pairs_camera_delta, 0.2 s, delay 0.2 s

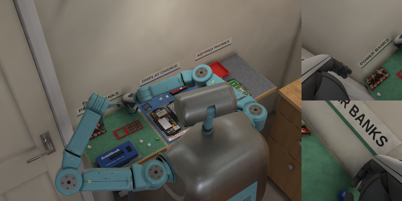R -106 50 2026, 1 65 76, -70 -54 47, 6, tips 18 32 106, 18 62 108, 6 43 74. L -223 73 1598, 4 67 74, 53 61 -58, 96, tips 15 12 123, 21 -106 124, 4 -106 125. Base. Camera 1551, -4 -67 -74

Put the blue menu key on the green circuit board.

R: position x=+1 y=+12 z=+9 rotation rx=+0.6 ry=-0.5 rz=-0.3 grip=+1 thumb thumb_x=+0 thumb_y=+0 thumb_z=+0 index index_x=+0 index_y=+0 index_z=+0 middle middle_x=+0 middle_y=+0 middle_z=-1 | L: position x=+0 y=+0 z=+0 | base forward=+0 left=+0 turn_left=+0.0
